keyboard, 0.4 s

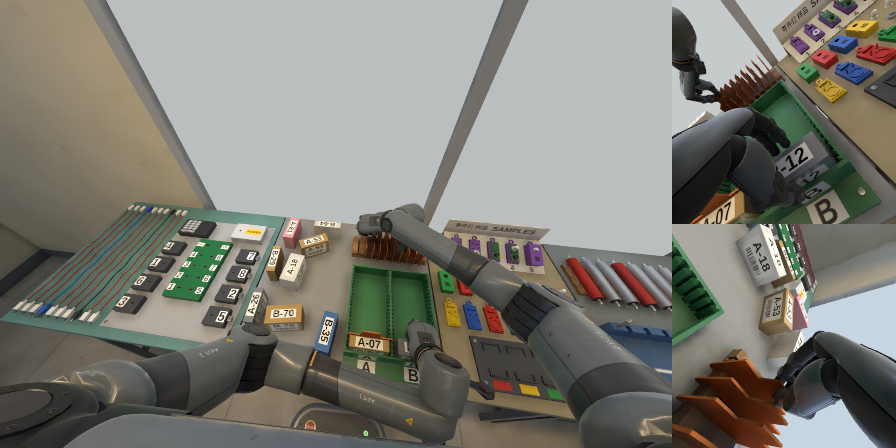R 119 633 554, 8 87 49, -99 0 14, 2, tips 17 36 124, 24 54 125, 6 54 124, -13 40 66. L 220 659 168, 1 100 -1, -15 -1 -99, 51, tips 17 -13 124, 27 -80 125, 6 -80 125, -13 -42 58. Base. Camera 743, 0 73 69, 100 0 0

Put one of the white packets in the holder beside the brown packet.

R> a1 r21 s2 x2 thumb 5 36 -19 index -2 -19 -8 middle 0 -18 -9 ring 0 0 -4 L> a52 r53 w14 e9 z18 thumb 0 3 0 index 0 -2 0 middle 0 -3 0 ring 0 1 5
